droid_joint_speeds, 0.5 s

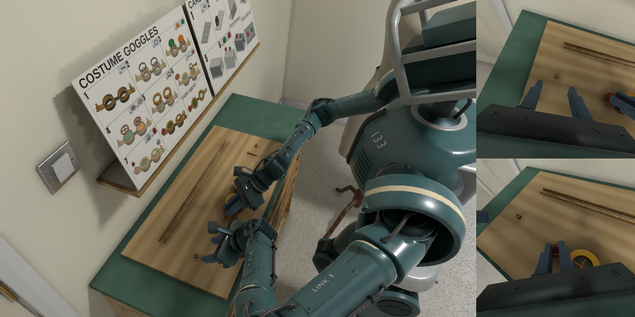R joints 49 20 -84 100 18 -53 -131, 462 75 57, 54 48 -69, 67 -75 0, 13. L joints 84 62 -120 129 19 -63 -84, 436 243 101, 64 2 -76, 3 -100 0, 50. Torso joints 444. Base. Camera 196 625 911, 27 -65 -71, -92 -39 0

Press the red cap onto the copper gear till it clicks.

[0.01, -0.01, 0.01, 0.02, 0.00, -0.03, 0.01, 0.94, 0.00, 0.00, 0.00, 0.00, 0.00, 0.00, 0.00, 0.55, 0.000, 0.000, 0.000, 0.000]
